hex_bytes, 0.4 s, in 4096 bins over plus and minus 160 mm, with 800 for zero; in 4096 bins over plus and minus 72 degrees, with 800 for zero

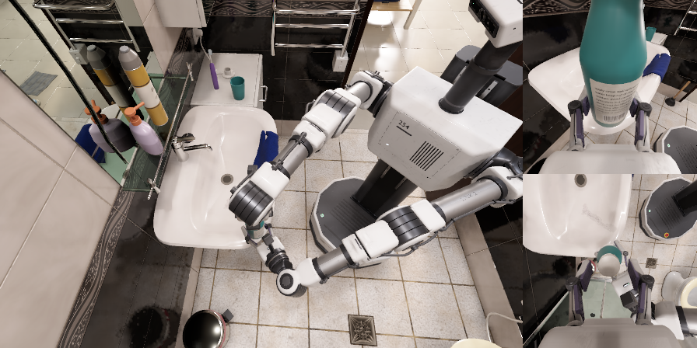R -31 662 267, -1 96 29, 100 0 4, 60. L -38 797 279, -50 26 83, 86 0 52, 55. Camera 904, -1 86 51, 100 2 0

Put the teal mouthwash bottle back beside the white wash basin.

89F78D73A87280E792612800800800800800800872
